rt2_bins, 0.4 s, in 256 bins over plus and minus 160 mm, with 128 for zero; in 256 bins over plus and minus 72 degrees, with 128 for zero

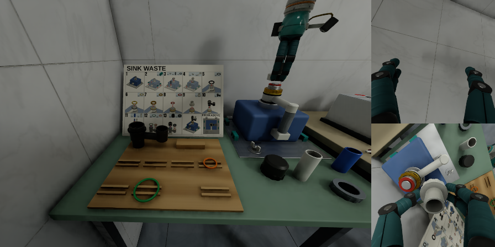R 425 -492 233, -1 -1 -100, -54 84 0, 46, tips 0 -32 145, 12 32 146, -12 32 147. L 357 34 901, 91 40 -10, 0 -23 -97, 126, tips 0 75 145, 12 -74 147, -12 -74 147. Base. Head -27 29. Camera 186 -41 283, 78 -40 -48, -46 -89 0

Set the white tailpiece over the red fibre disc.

0 146 91 130 129 128 167 191 128 128 128 128 128 128 128 128 128 128 128 128 128 128 128 0 128 128 128 128 128 128 128 128 128 128 128 128 128 128
